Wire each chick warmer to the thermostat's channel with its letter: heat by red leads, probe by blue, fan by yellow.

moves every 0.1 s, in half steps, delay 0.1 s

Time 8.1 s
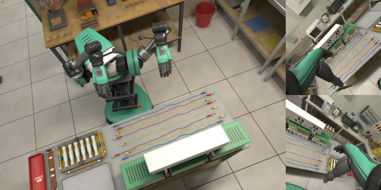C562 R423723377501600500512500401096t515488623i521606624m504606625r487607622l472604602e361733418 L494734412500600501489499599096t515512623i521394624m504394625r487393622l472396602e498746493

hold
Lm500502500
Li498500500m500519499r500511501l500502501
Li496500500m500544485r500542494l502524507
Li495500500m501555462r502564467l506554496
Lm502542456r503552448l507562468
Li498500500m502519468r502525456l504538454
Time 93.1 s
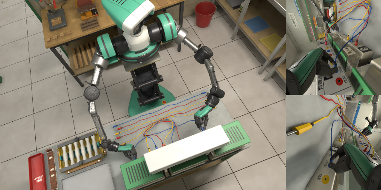C562 R441836303545556430584500554002t515534624i516557625m507545563r490543556l478542551e383763390 L549788337510559420599501513001t515464624i516441626m507455563r490457556l478458551e564773457

R501498495
Ri501492498 Lt500492497i501509497l500500501
Rt501509497i502490497 Lt500493498i501508498
Rt501511497i502489496
Rt500513496i502487495 Lt500491497i502510497
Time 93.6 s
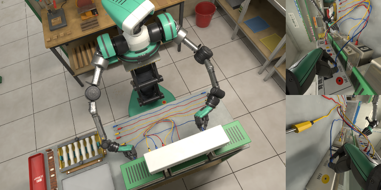C562 R441835303545556430584500554001t516535624i516557625m507545563r490543556l478542551e384763390 L550787337511559420599501513001t516463624i516441626m507455563r490457556l478458552e563773457

Rt500514495i502486494 Lt500489497i502512496l501500499
Rt501519493i503481492 Lt500485495i503516494l501500500
Rt502525489i505475488 Lt500487496i502514495
R502500496t502526489 L501500497t500484494i502517493
R503500493i505474488m500500499 L502500492t501481493i503520492
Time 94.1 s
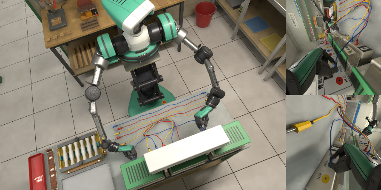C562 R441835302545556430584500554000t516536623i516556625m507545563r490543556l478542551e385763390 L550787337511559420599501514000t516463624i516442626m507455563r490457556l478458551e564773457

R506500490i505474487 L504500488t501478491i504522490l500500499
R506500487 L505500485t502475489i505524489
R508500486 L507502484t501473488i505527487
L505502485t501474488
R504500491
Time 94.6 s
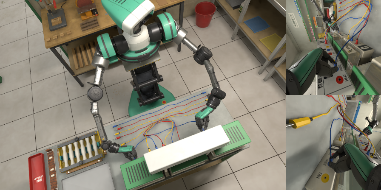C562 R441835301545556430584500554000t517536623i516556625m507545562r490543556l478542551e388765389 L550787335510559420599501513000t516462624i516442625m507455563r490457556l478458551e562773455

hold
hold
hold
hold
R502502496t499519493i503480491 L501502495t500481492i504521491
R502502499t500507498i501493498 L500502500t499493498i501507498
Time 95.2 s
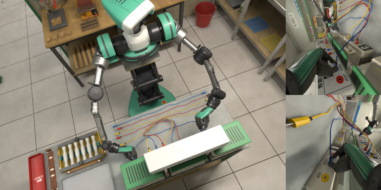C562 R441835301545556430584499554000t517536624i519556626m507545562r490543556l478542551e388765389 L550787335511559420599501513000t517462624i516442625m507455563r490457556l478458551e562773455

R501504502499502498500t500499500i499500500 L498504501499498498500t500501500i500499500
R500506504496506500500t500499500i497501500 L497504502496496498500t500501500i500499500
R500506507493510500500t500498500i499501499 L496504505492492495500t500501500i500499500
R498506513490512499500t501498500i500502499 L493504509490488494500t501501500i500498500
R497506518487516498500i499502499 L491504512488484491500t501502499i500498499
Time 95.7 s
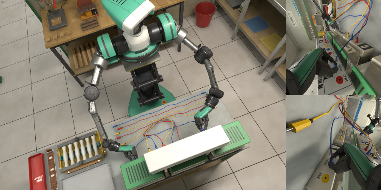C562 R441836302541552425587502548004t517533624i517559625m507545562r490543556l478542551e380763391 L550788336517554418598498519003t516465624i516439626m507455563r490457556l478458551e564775459

R495504519484520500500 L489502516487480489500t501502499
R496504521484520500500i499502500m500500502r500499502l500499501 L490502518484480489500
R497502518486520499500t499500500m500499505r500497503l500498504 L489502516484482489500t499501500m500500502r500501502l500501501
R497502511490512499500t498499500m500497506r500498506l501497504 L493502509490490494500t499501501r500500503
Rm500500505r500499504l501499505 Lm500502505r500501504l501502505
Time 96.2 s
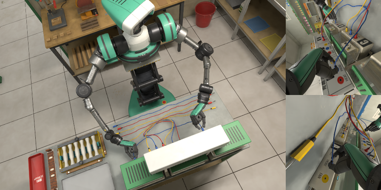C562 R440836306527542413594507533005t517532624i516562625m507544567r490540559l478540554e368766398 L548788339535542416593493535006t516467624i516438625m507455564r490458558l478459551e567778468

Rm500500503r500500503 Lt499501501m500503506l500501503
Ri500501501m500500502r500500502l500500503 L500500500m500501507r500503504l501501506
Rt499500501m499500502r500500502 Lt499501500r500502504
R498496501m499500502r500500502l500500502 L501500502m499499504l501501504
Rt500501501i500496500m500500504r500500503 L504500502t500497500r500500504
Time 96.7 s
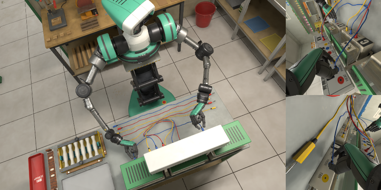C562 R440836306528541413594507533007t515531624i516563626m506543571r490540564l478539558e368766398 L548788339535542416593493535006t515469624i516438625m507457573r490460564l479461558e567778468

R498496501t500505500i500493500m500500504 Lt500495500i500503501
Rt500506500i500493500 Lm500500501l500500501
Rt500506500i501493500 Lt499495500i500504500
Rt500505499i501498499 Lt499496500i500506500
Rt500502499i501495498 Lt500496500i501506500
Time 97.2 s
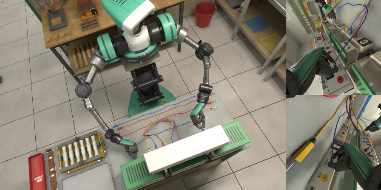C562 R440836306528541413594507533000t515537625i516557627m506543574r490540566l478539559e368766398 L549789340535542416593493535000t515462625i516442626m506457574r490460566l479461560e567778468

Rt500506498i501491497m500500498r500500498l501500499 Lt500495500
Ri501494498m500500497r500500497l501500497 Lt501496498i501504498r500500499
Ri501494498m500500497 Lt501492497i501508497m500500497r500500497l500500498
Rt501508498m500500497r500500497 Lt501490497i502511497l501500497
Rt501509498i501494498m500500497l500501498 L499500498m500500497r500500497
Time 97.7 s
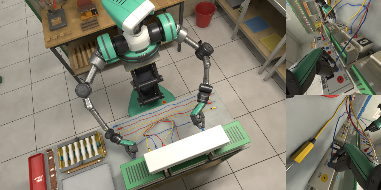C562 R440836307528541413594507533000t515535625i517553626m506543571r490540563l479539556e368766398 L549789340535542416593493535000t515461624i516444626m506456572r490460564l479461558e567778468

R500498493t501510498i501493498m500500497r500501498 L501498495m500500497r500500497l501499497
R502498487i501492497m500500497r500501498l500501498 L504498488m500500497r500500497
R503496482t501511497i501491497r500501498 L509498483
R505498476t500511497m500500497r499501498l500500498 L511500479m500500497r500500497l500500498
R507498473m500501498r499501498 L513502476
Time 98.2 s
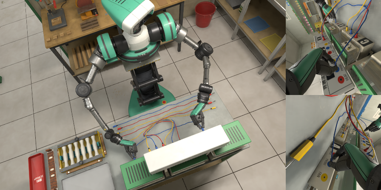C562 R440835306528542413594507533000t516537625i516554626m506544567r490541560l479541554e369766397 L549788339534542416594493534000t516461625i517444627m506456568r490460560l479460555e566778466

R508500470m500501498 L516504472m500500497r500499498l500500498
R508500470r500501498l500501499 L514504473499498498500
hold
Lm500499499r499499499l500499499
hold
